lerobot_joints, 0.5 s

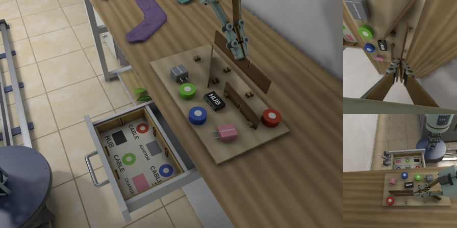R joints 9 57 73 125 -58 -63, 975 -381 262, -1 -70 -72, 100 -2 1, 3. Torso joints 154. Base. Camera 495 -850 755, 30 55 -78, 88 -47 0
{"j1.pos": 8.7, "j2.pos": 56.9, "j3.pos": 73.0, "j4.pos": 125.1, "j5.pos": -57.6, "j6.pos": -63.0, "grip.pos": 1, "t1.pos": 153.8, "forward.pos": 0.0, "left.pos": 0.0, "turn_left.pos": 0.0}

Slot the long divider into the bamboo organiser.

{"j1.pos": 10.5, "j2.pos": 48.1, "j3.pos": 91.6, "j4.pos": 119.0, "j5.pos": -51.9, "j6.pos": -54.4, "grip.pos": 0, "t1.pos": 153.7, "forward.pos": 0.1, "left.pos": -0.1, "turn_left.pos": 0.0}
